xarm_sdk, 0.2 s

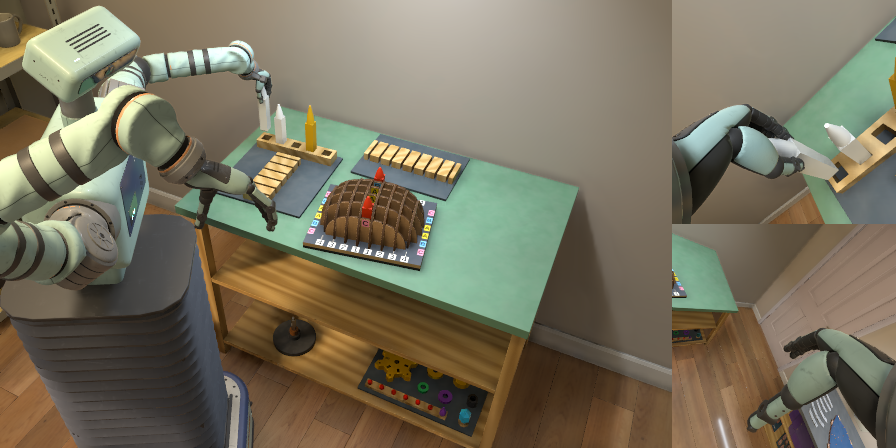R 336 -351 601, 0 0 -100, 100 0 0, 81, tips 13 -10 103, 18 89 104, 3 90 105. L 315 697 187, 0 0 -100, -46 -89 0, 21, tips 13 -23 106, 18 -57 106, 3 -56 106. Base. Camera 443 -1022 1190, 4 74 -67, 100 -6 0
right.set_servo_cartesian([336.1, -351.2, 600.6, -179.8, 0.2, 90.0])
right.set_gripper_position(850)
right.move_thumb(12.6, -10.3, 103.3)
right.move_index(17.8, 89.0, 104.3)
right.move_middle(3.4, 89.6, 105.3)
left.set_servo_cartesian([314.9, 697.2, 187.3, 180.0, 0.1, -27.4])
left.set_gripper_position(219)
left.move_thumb(13.2, -23.2, 105.6)
left.move_index(18.1, -57.0, 106.3)
left.move_middle(3.0, -56.0, 105.8)
base.move(0.0, 0.0, 0.0)

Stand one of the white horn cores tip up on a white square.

right.set_servo_cartesian([335.7, -351.3, 600.7, -179.8, 0.1, 90.0])
left.set_servo_cartesian([314.6, 696.1, 231.3, 179.9, 0.1, -27.4])
left.set_gripper_position(62)
left.move_thumb(13.8, -37.0, 102.1)
left.move_index(17.9, -51.5, 104.9)
left.move_middle(3.4, -48.2, 102.9)
base.move(0.0, 0.1, 0.0)
